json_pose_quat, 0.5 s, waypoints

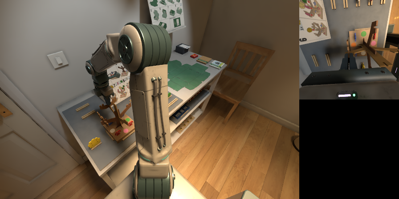R 503 -92 173, 0 0 -100, -100 -1 0, 4. Base. Camera -18 93 685, 51 -50 -70, -70 -72 0
{"arm": {"position": [0.503, -0.092, 0.173], "rotation": [0.000, -0.710, 0.704, -0.002], "gripper": 0.004}, "base": [0.000, 0.000, 0.000]}

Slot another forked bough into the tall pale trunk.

{"arm": {"rotation": [-0.004, -0.709, 0.705, 0.002], "gripper": 0.026}}
